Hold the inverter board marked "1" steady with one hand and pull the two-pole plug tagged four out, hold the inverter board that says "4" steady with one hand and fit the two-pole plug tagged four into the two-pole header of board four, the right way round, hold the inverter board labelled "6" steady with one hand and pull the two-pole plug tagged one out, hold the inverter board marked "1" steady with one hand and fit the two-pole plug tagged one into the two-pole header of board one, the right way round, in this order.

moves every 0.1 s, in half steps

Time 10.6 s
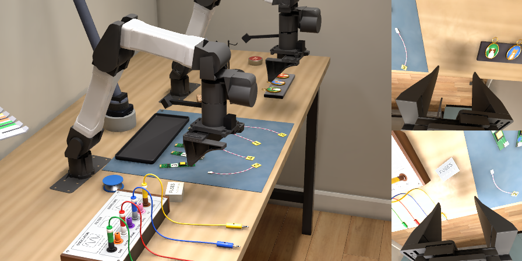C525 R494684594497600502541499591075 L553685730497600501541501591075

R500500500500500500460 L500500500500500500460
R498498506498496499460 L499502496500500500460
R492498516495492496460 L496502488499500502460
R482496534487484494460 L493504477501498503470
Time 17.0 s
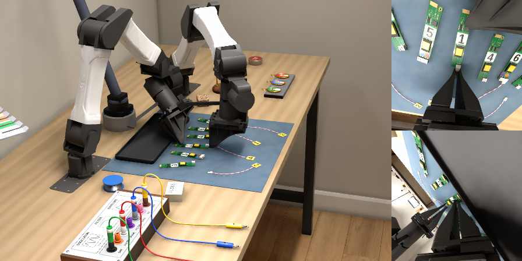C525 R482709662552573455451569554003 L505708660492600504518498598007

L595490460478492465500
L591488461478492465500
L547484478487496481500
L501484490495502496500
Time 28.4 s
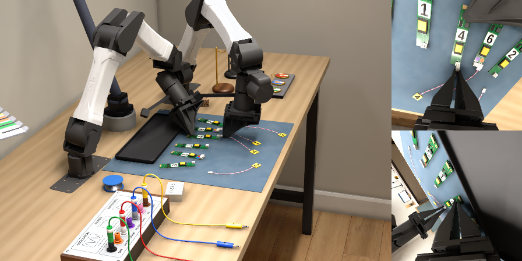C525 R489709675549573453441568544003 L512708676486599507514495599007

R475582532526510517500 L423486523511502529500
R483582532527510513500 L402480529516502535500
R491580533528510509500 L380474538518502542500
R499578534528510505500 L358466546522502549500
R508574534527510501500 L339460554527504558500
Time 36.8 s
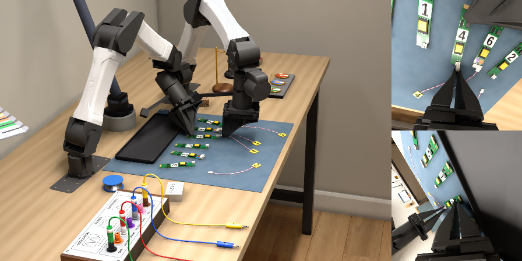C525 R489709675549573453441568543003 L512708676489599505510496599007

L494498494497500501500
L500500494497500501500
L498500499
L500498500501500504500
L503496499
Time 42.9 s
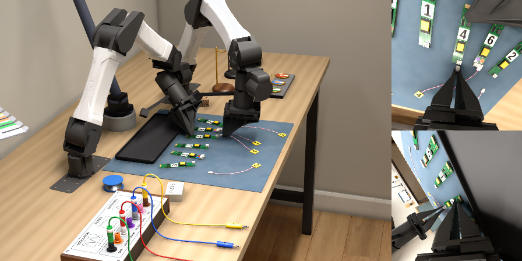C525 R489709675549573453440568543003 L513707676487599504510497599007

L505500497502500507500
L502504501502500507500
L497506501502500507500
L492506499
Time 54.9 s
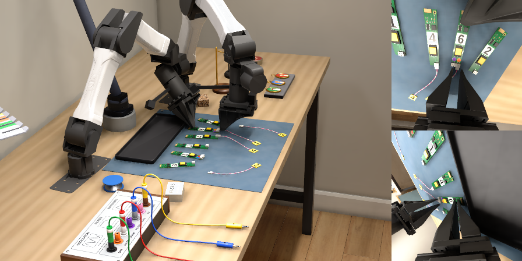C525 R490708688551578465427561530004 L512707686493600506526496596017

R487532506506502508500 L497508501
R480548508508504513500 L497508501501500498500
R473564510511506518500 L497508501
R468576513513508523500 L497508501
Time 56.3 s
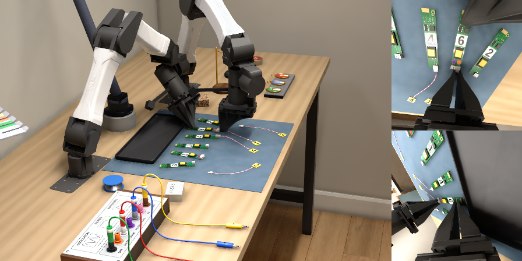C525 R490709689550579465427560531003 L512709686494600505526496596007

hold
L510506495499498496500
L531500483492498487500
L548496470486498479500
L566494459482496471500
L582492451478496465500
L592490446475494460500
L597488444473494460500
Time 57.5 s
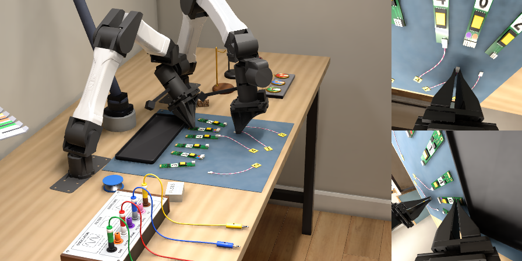C525 R490709689550579465427561531003 L523708680509599496523502597007

L491492501
hold
hold
R475560511511504518500 L496494494499500502500
R485540506507502511500 L492494491501500503500
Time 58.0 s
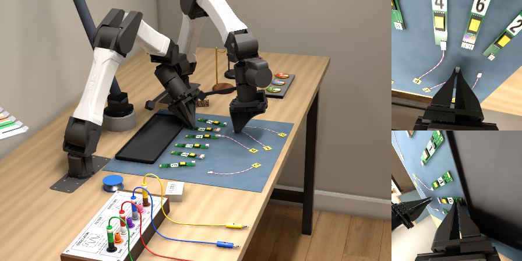C525 R490709688551579465427561531003 L522708681508600496524502597007

R492520504503500505500 L489490484503500505500
R500502500500500500500 L485492474502500507500
R503490499 L483494469504498508500
R501478498503502499500 L480498466506498508500
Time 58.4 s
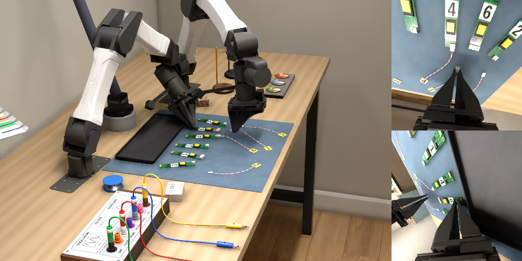C525 R490708688551578464427562530004 L520705677505600497523501597007

R497472482503506497500 L478500463506498508500
R492468461504512493500 L478500463506498508500
R488472448503514491500 L477502463506498508500
R485482442503516491500 L477504463506496508500
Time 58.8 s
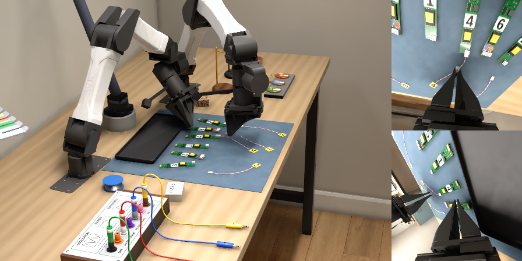C525 R488704682551577462431563534004 L516704670501600501522499598007

R484492440501516492500 L476506465506496508500
R485498438501516492500 L476506465504498508500
R485498438501516492500 L473508466504498508500
R484498440501516490500 L474510470504498508500
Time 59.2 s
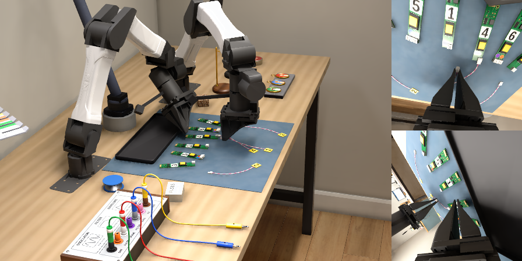C525 R485705670550575456437566541004 L512705663497600504520497598007

R488498448501512492500 L478510478504498508500
R491498457501510492500 L480510483504498506500
R495498471500508494500 L484512491503498505500
R496498482 L487512496
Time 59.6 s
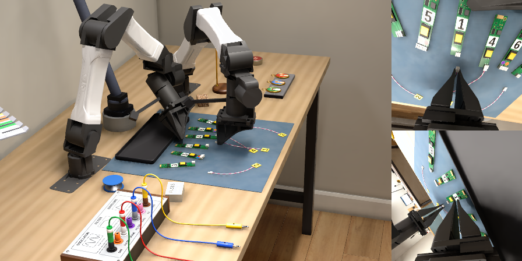C525 R482705662549573452442568545004 L509706660494600505519496598007

R499498489501504496500 L492510499503500503500
hold
hold
hold
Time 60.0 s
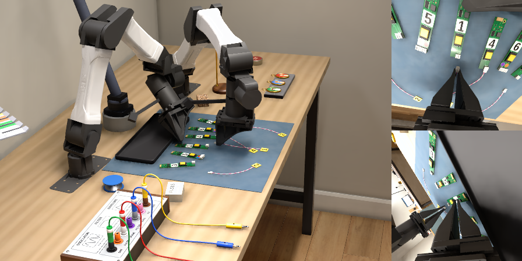C525 R482706661549573452443568545004 L508706661493600506519495598007

hold
hold
hold
R501502496499502497500 L492502497499500502500
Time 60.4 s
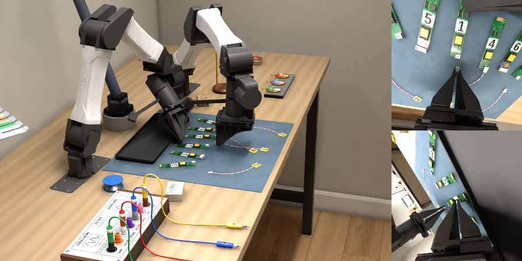C525 R482706661549573452443568545004 L508706661493600506519495598007

R502508494 L492500497497500501500
R500514494498502499500 L489500496
R498520493496502501500 L486498497
R498518493 L485496495
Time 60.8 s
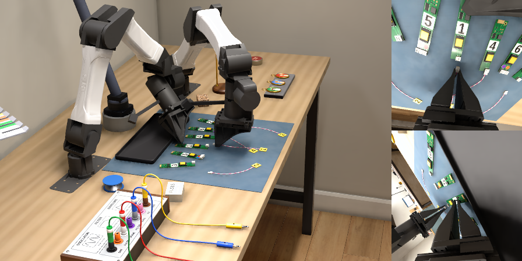C525 R482707661549573451443569546004 L507707660493600506519495598007

R499514496 L486498497496498501500
R498514499502500501500 L487496496
R497518503503500503500 L489494496
R492530510509504505500 L491492495
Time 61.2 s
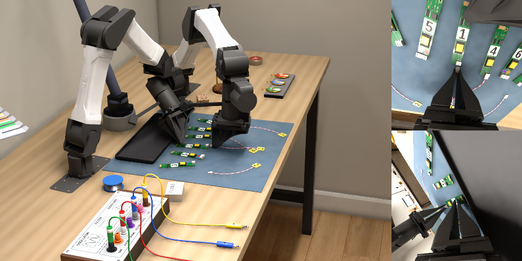C525 R482708661549572451443569545003 L505708660493600505518496598007

R486544516516506509500 L492492497
R480558523521508513500
R478566528525508515500
R478566528523508514500
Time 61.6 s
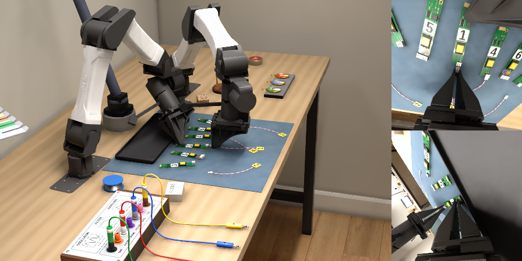C525 R481709661547574452442567547003 L505708660493600505518496598007

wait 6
L494494498497502501500
L494496498497506503500
hold
L492496497499502504500
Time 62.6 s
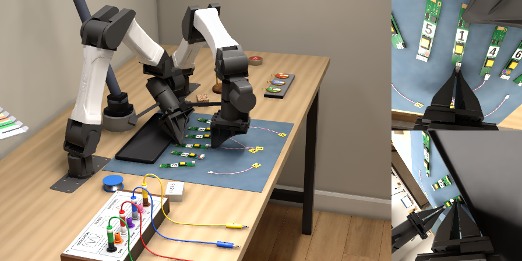C525 R481709661547574452442567547003 L505708660492600505521497598007

L492502497
L492508499501502504500
L491508501
L489508503503500505500
L485508506504500508500
L481508506
L477508507505502510500
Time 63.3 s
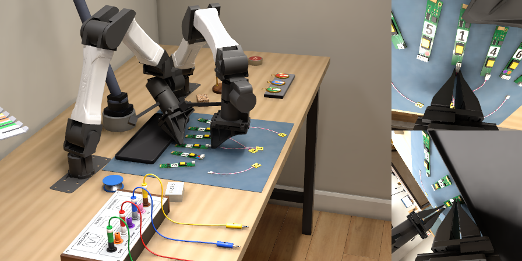C525 R481709661547574452442567547003 L505708660491600505521497598007

L471506511506502513500
L464506513508502515500
L460504514510502516500
L460504514
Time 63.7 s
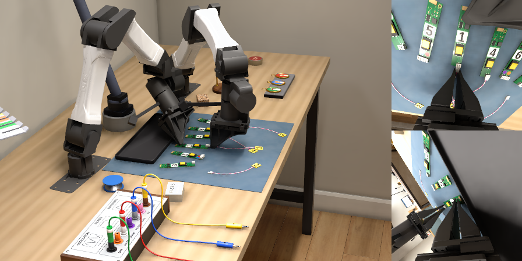C525 R481709661547574452442567547003 L504708660490599505521497598007

L460504514510502516500
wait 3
R479568531525508513500 L441498520512502521500
R480570534 L420492526515502526500
R489568534527508509500 L398486534518504533500
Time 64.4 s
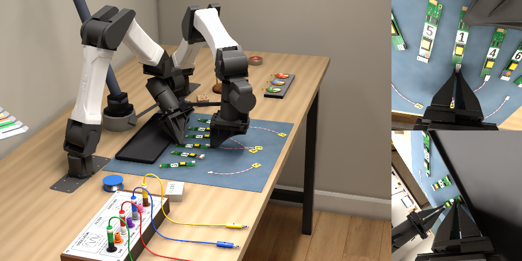C525 R481709662547574452442567547003 L504708661490599506520496598007

R497566535528508505500 L374480543523506539500
R504564537529508501500 L353474550527506545500
R513560538528508497500 L336468557532508551500
R516560539 L331464558530508554500
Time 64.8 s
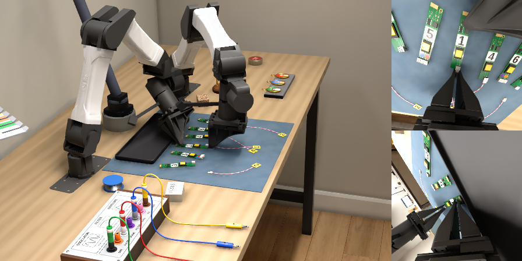C525 R481709661548574452443567546003 L502708661490599507519495598007

R519558538529508495500 L326462560532510557500
R521558539 L326462560
R518558540 L329462559
R513560538528508497500 L342466557532510555500
R506564538529508501500 L360470555531508552500
R493564534527508507500 L374474549529508547500
R481564532525508513500 L386476544525508544500
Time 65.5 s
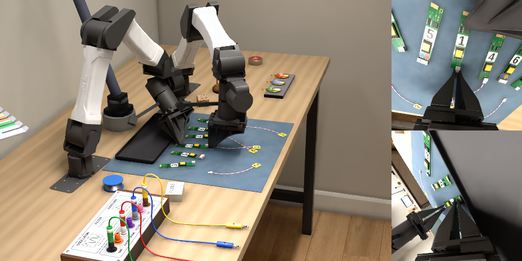C525 R481709661548574452442567546003 L502708661491599506519495598007

R477566530525510515500 L389478543
hold
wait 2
L408484535518506533500
L429488525511504523500
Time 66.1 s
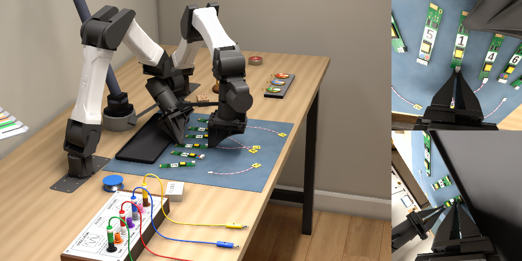C525 R481709661547574452442567546003 L502708661491599507519495598007

L451494515508504513500
L475496506503504505500
L499500496499502497500
L518502489495500490500
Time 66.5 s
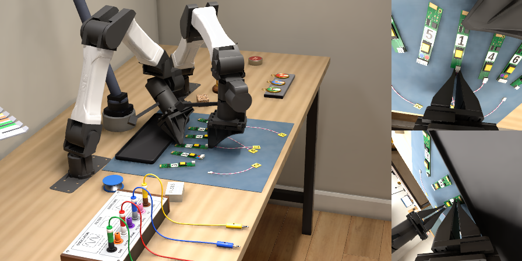C525 R481709661547574452442567546003 L503708661493600505519496598007

L522500490495498490500
L518500491
L502500494497500497500
L494498500499502502500
L493498502
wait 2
L493498502502500501510
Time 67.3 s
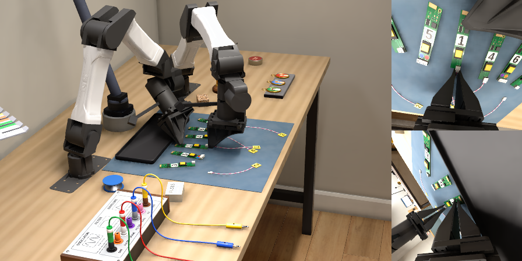C525 R481709661547574452442567546003 L503708661494600505519496598007

hold
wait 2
R480562529523508512500
R484548522518506510500 L497490495497502501500
R492532512511504506500 L500482494496500501500
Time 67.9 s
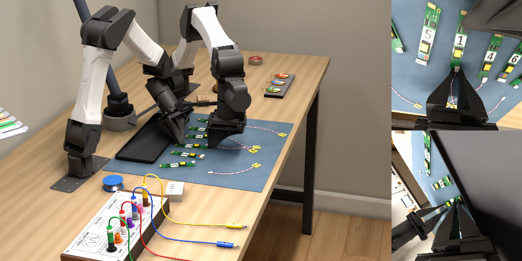C525 R481709661548573452442568546003 L503707661494600506519495598017

R498516506506502502500 L504468495
R504502499501500498500 L507454498
R504490501501500498500 L512436502
R504476501503500497500 L520428511495500503500
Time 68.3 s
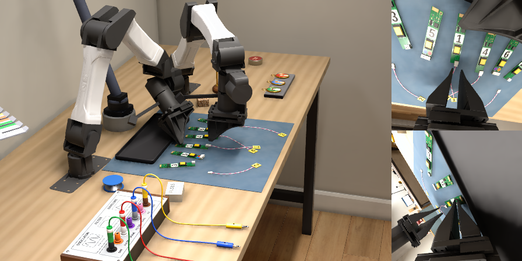C525 R481708660548572451442569544004 L505701662493600506519495598017

R504458495 L525432525494500504500
R500440487 L530440537494500504500
R494438475503502499500 L527448539494500504500
R488444466 L522456537492500504500
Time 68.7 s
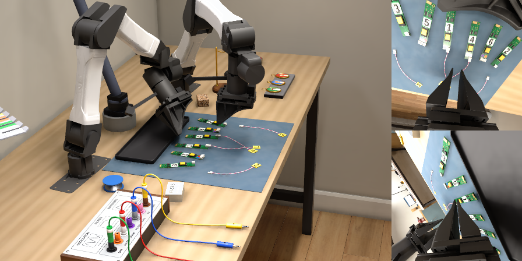C525 R481699658549572451443569545004 L510692667491599504519497598017

R489460469500500500500 L514468528
R489474475 L508478520
R492486485497500501500
R495492490
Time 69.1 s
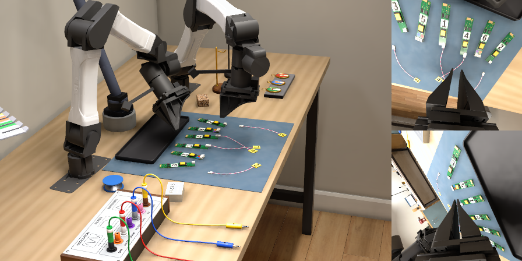C525 R479694654549572451443569545004 L512689671490599503519499598017

L499488504
hold
hold
hold
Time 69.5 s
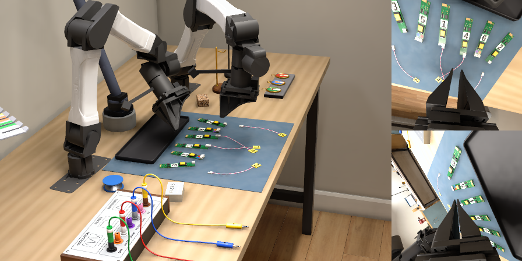C525 R479694654549572451443569545004 L512689671490599503519499598017

hold
hold
hold
hold
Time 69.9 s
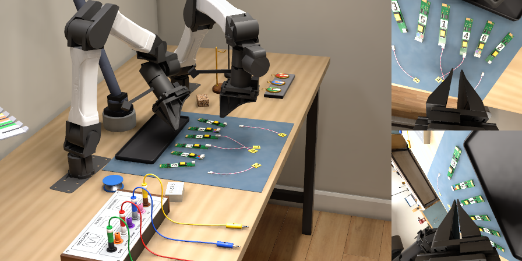C525 R479694654549572451443569545004 L512689671490599503519499598017

done
